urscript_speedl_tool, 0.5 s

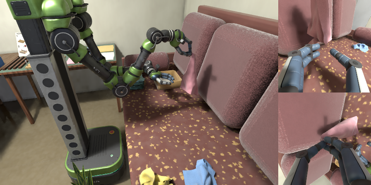R 270 343 928, 69 72 10, -68 68 -28, 0, tips 0 -5 145, 12 7 147, -12 2 147. L 181 556 967, 81 14 -56, -57 0 -82, 25, tips 0 23 145, 12 -20 146, -12 -20 146. Base. Camera 1454, -3 55 84, 100 5 0

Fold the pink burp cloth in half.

speedl(in_tool([0.000, 0.000, 0.001, 0.00, 0.00, 0.00]), a=5) # right
rq_move(255) # right
set_thumb([0.000, 0.000, 0.000]) # right
set_index([0.000, 0.000, 0.000]) # right
set_middle([0.000, 0.000, 0.000]) # right
speedl(in_tool([0.001, -0.009, 0.042, -0.29, 0.01, 0.04]), a=5) # left
rq_move(197) # left
set_thumb([0.000, 0.000, 0.000]) # left
set_index([0.000, 0.000, 0.000]) # left
set_middle([0.000, 0.000, 0.000]) # left
set_base([0.000, 0.000, 0.000])
